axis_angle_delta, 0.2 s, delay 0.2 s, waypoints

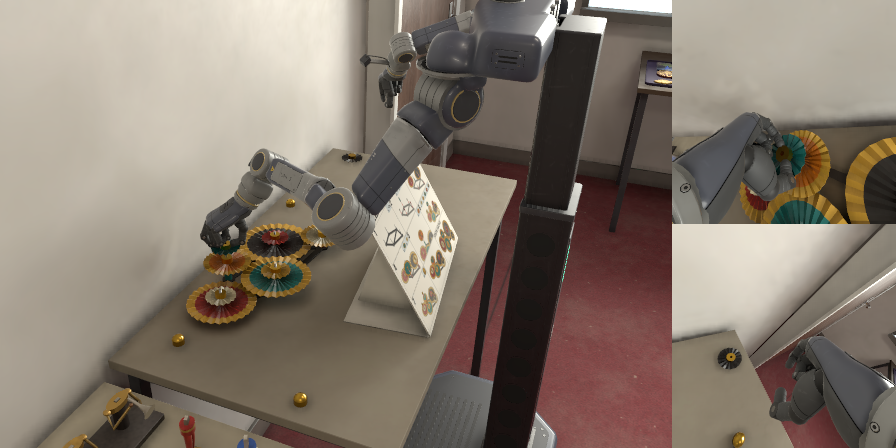R 441 -478 1002, 0 1 -100, 54 -84 0, 19, tips 17 23 106, 17 71 108, 6 44 74, -10 40 66, -22 39 60. L 561 280 893, 0 -1 -100, -84 -55 0, 11, tips 16 -29 107, 18 -64 108, 6 -45 63, -10 -43 56, -22 -42 51. Base. Camera -201 1402 1735, 34 -79 -50, -92 -40 0

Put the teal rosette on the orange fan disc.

right position: 0.0 -0.1 0.0; rotation: -0.30 0.05 0.95 0.9; gripper: 2.0; thumb: 0.0 0.0 0.0; index: 0.0 0.0 0.0; middle: 0.0 0.0 0.0; ring: 0.0 0.0 0.0; little: 0.0 0.0 0.0
left position: 0.0 0.0 -0.7; rotation: 0.34 -0.12 -0.93 1.0; gripper: 0.0; thumb: -0.1 -0.3 -0.2; index: 0.1 0.7 -0.3; middle: 0.0 0.1 0.1; ring: -0.1 0.0 0.0; little: 0.0 0.0 0.0
base: 0.0 0.0 0.0
